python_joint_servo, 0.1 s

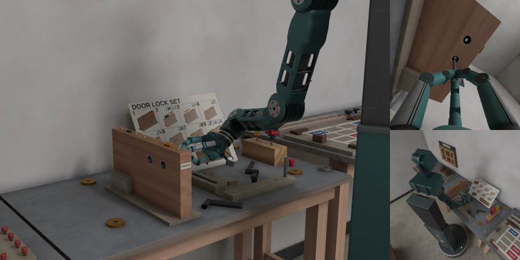R joints 37 11 68 48 -90 -105, 465 -3 154, 46 89 -1, 1 1 100, 3, tips 0 -9 151, 8 5 152, -10 6 152. Torso joints 748. Base. Camera -189 1386 592, 40 -89 -23, -91 -41 0
arm.servo_j([0.640, 0.191, 1.179, 0.846, -1.563, -1.829])
arm.gripper.move(0.003)
arm.move_thumb(0.000, -0.009, 0.151)
arm.move_index(0.008, 0.005, 0.152)
arm.move_middle(-0.010, 0.006, 0.152)
torso.move(0.748)
base.move(0.000, 0.000, 0.000)

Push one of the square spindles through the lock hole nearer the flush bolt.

arm.servo_j([0.628, 0.181, 1.186, 0.858, -1.546, -1.823])
arm.gripper.move(0.005)
arm.move_thumb(0.000, 0.006, 0.142)
arm.move_index(-0.013, -0.007, 0.137)
arm.move_middle(0.012, -0.006, 0.137)
